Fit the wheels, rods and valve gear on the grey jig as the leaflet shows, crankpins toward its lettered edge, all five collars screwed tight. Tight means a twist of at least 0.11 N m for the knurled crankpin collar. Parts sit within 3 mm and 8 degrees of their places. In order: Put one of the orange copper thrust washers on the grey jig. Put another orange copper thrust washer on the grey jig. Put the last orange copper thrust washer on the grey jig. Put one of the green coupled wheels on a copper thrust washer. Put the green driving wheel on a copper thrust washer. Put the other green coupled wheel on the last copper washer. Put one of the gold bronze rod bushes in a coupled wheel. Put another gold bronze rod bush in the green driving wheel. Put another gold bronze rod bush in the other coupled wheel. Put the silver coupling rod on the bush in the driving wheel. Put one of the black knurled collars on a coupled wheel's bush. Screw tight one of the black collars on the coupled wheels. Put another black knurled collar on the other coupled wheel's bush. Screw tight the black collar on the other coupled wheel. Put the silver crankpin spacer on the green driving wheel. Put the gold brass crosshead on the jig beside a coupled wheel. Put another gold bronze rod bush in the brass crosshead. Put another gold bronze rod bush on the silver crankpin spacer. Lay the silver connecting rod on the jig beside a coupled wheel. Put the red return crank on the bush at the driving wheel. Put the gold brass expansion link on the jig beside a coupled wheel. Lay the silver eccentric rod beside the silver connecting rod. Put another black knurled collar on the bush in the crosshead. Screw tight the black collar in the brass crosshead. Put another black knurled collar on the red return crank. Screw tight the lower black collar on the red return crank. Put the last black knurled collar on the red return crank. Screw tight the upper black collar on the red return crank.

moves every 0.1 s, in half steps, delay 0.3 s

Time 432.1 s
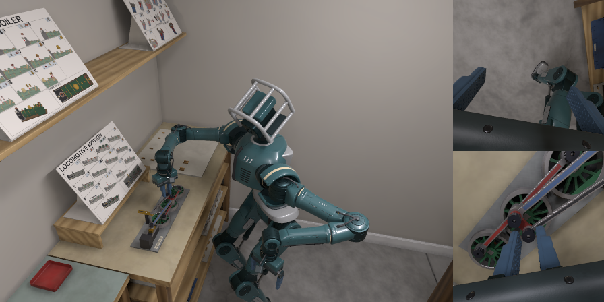C532 R433752552499600499426499432026e443711625 L543769448500600500429500570110e617705454

hold
hold
hold
hold
R500476500
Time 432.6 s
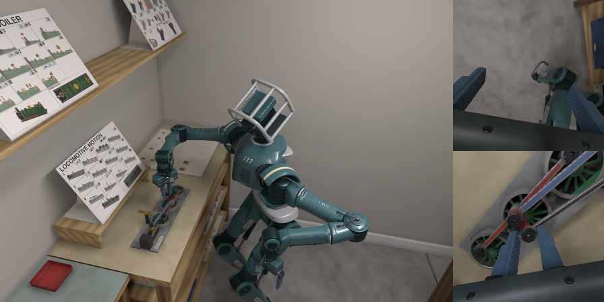C532 R433752552499600499426499432024e443711625 L543769448500600500429500570110e617705454

R502452501
R509430506e498446508
R520424518e504428518
R542440538e511436542
R560468553e517468554
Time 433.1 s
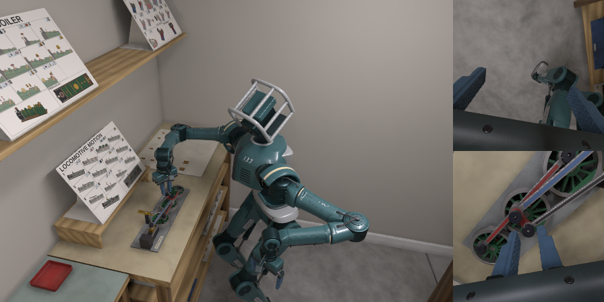C532 R433746552499600499426499432024e442705625 L543769448500600500429500570110e617705454

R568486562
R566494561
R554500547
R537500533
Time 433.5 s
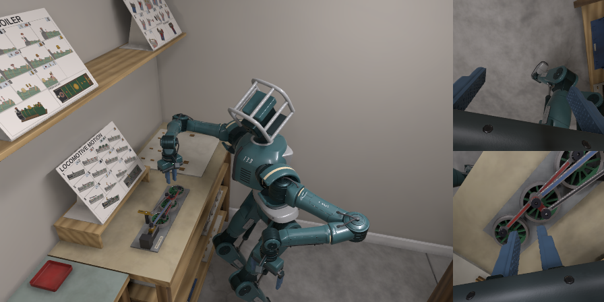C532 R441736559498600499426498432024e444697632 L543769448500600500429500570110e617705454

R519500515
R507500506
hold
hold
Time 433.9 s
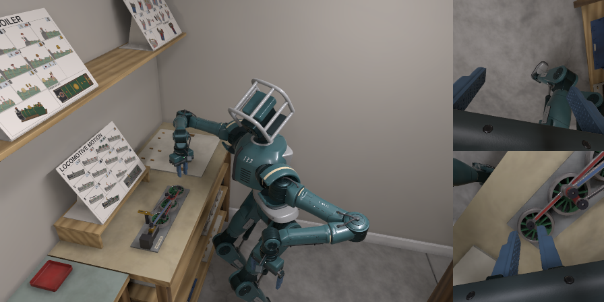C532 R452735570498600499426498432024e448697643 L543769448500600500429500570110e617705454

hold
hold
hold
hold
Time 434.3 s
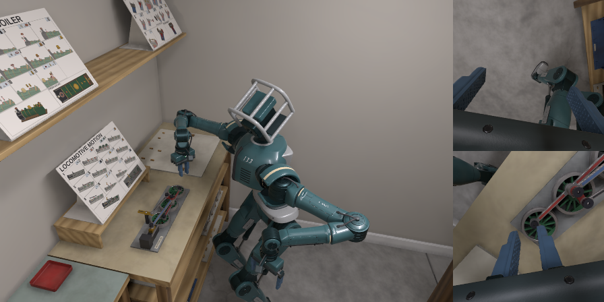C532 R453735570499600499426498432024e448697643 L543769448500600500429500570110e617705454

hold
hold
hold
hold
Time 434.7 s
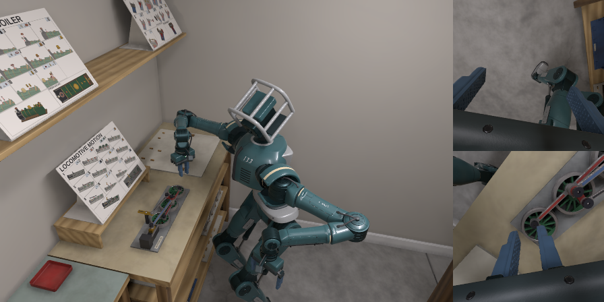C532 R453735570499600499426499432024e448697643 L543769448500600500429500570110e617705454

done
